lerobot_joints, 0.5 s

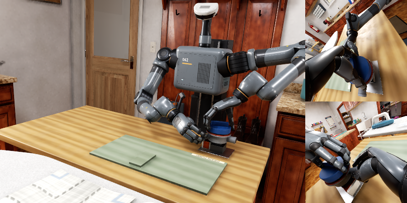R joints 31 13 -42 83 -106 43 -157, 459 218 71, -42 75 -50, 87 48 -1, 14, tips 17 32 123, 25 61 124, 6 64 125, -13 56 121. L joints 88 115 -112 123 -49 37 116, 413 267 113, 1 -1 -100, -52 86 -1, 89, tips 17 6 124, 28 -99 126, 6 -98 125, -17 -95 121. Torso joints 646. Base. Camera 1419 617 455, -80 -55 -24, -58 81 6
{"right_j1.pos": 31.0, "right_j2.pos": 13.2, "right_j3.pos": -41.6, "right_j4.pos": 83.4, "right_j5.pos": -106.1, "right_j6.pos": 42.6, "right_j7.pos": -157.3, "right_grip.pos": 14, "right_thumb_x.pos": 17.1, "right_thumb_y.pos": 32.3, "right_thumb_z.pos": 123.0, "right_index_x.pos": 24.8, "right_index_y.pos": 61.1, "right_index_z.pos": 124.3, "right_middle_x.pos": 5.6, "right_middle_y.pos": 64.2, "right_middle_z.pos": 124.5, "right_ring_x.pos": -13.4, "right_ring_y.pos": 56.4, "right_ring_z.pos": 121.3, "left_j1.pos": 88.0, "left_j2.pos": 114.8, "left_j3.pos": -112.4, "left_j4.pos": 123.0, "left_j5.pos": -48.6, "left_j6.pos": 37.5, "left_j7.pos": 116.2, "left_grip.pos": 92, "left_thumb_x.pos": 16.5, "left_thumb_y.pos": 6.3, "left_thumb_z.pos": 123.8, "left_index_x.pos": 28.4, "left_index_y.pos": -99.3, "left_index_z.pos": 125.7, "left_middle_x.pos": 5.6, "left_middle_y.pos": -98.4, "left_middle_z.pos": 124.8, "left_ring_x.pos": -16.9, "left_ring_y.pos": -94.9, "left_ring_z.pos": 121.3, "t1.pos": 646.4, "forward.pos": 0.0, "left.pos": 0.0, "turn_left.pos": 0.0}

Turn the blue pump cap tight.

{"right_j1.pos": 31.0, "right_j2.pos": 13.4, "right_j3.pos": -41.6, "right_j4.pos": 83.7, "right_j5.pos": -106.3, "right_j6.pos": 42.7, "right_j7.pos": -156.9, "right_grip.pos": 0, "right_thumb_x.pos": 21.5, "right_thumb_y.pos": 54.5, "right_thumb_z.pos": 114.4, "right_index_x.pos": 23.8, "right_index_y.pos": 45.0, "right_index_z.pos": 117.9, "right_middle_x.pos": 5.6, "right_middle_y.pos": 53.7, "right_middle_z.pos": 120.5, "right_ring_x.pos": -13.5, "right_ring_y.pos": 56.4, "right_ring_z.pos": 121.3, "left_j1.pos": 96.9, "left_j2.pos": 101.6, "left_j3.pos": -120.3, "left_j4.pos": 110.4, "left_j5.pos": -37.7, "left_j6.pos": 60.1, "left_j7.pos": 79.5, "left_grip.pos": 75, "left_thumb_x.pos": 17.7, "left_thumb_y.pos": -12.0, "left_thumb_z.pos": 127.1, "left_index_x.pos": 27.4, "left_index_y.pos": -90.0, "left_index_z.pos": 127.4, "left_middle_x.pos": 5.6, "left_middle_y.pos": -90.0, "left_middle_z.pos": 124.6, "left_ring_x.pos": -17.2, "left_ring_y.pos": -94.6, "left_ring_z.pos": 121.3, "t1.pos": 645.1, "forward.pos": 0.0, "left.pos": 0.0, "turn_left.pos": 0.0}
